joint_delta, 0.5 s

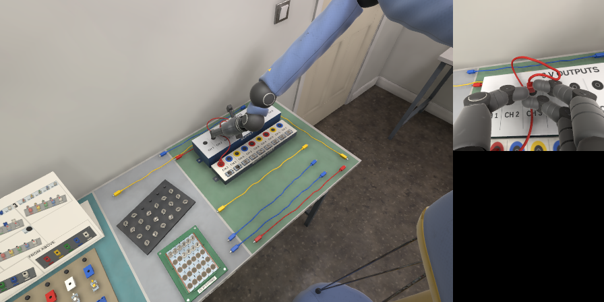R joints 75 72 -117 110 -25 -56 -114, 699 -609 101, 57 -40 -72, -71 -68 -18, 0, tips 0 -11 159, 15 17 163, -15 -1 157. Torso joints 897. Base. Camera 494 119 921, 15 -60 -79, -98 -20 -4

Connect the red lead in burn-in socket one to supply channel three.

R496497498496506502498500t500521484i500474485m500490493 B500500500
